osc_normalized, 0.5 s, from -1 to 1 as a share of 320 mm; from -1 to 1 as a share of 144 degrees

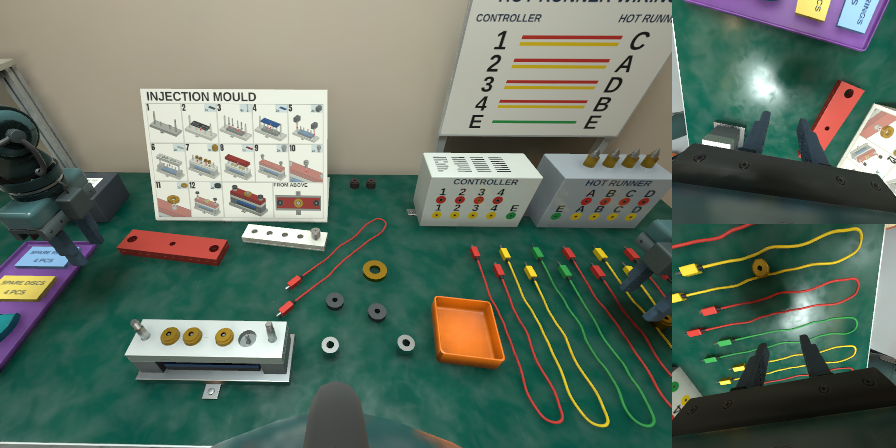R 397 -482 100, -1 1 -100, -100 0 1, 44. L 468 412 142, 0 1 -100, 100 -1 0, 38. Base. Head 0 43. Camera 112 0 527, 73 0 -68, 0 -100 0

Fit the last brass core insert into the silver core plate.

[0.021, -0.266, -0.106, 0.000, 0.000, 0.000, 0.21, 0.000, 0.000, 0.000, 0.000, 0.000, 0.000, 0.31, 0.000, 0.000, 0.000, 0.000, 0.000]
